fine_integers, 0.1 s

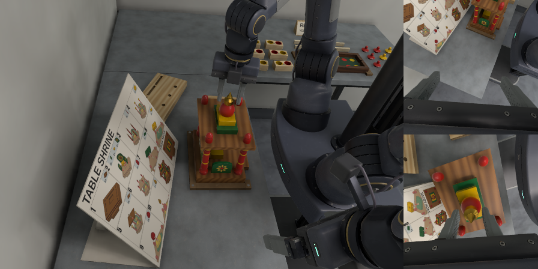R 366 -20 1063, 0 0 -100, -98 22 0, 40. L 314 403 1145, 17 -50 -85, -95 -32 0, 110. Base. Camera 532 621 1587, -11 -69 -72, -99 6 10
36591,-1993,106253,19607,-24529,23,3975,31447,40255,114532,22357,-16040,6348,11000,0,0,0

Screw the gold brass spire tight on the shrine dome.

36585,-1964,108993,19614,-24522,20,3975,31432,40228,114545,22360,-16044,6349,11000,-21,2,2
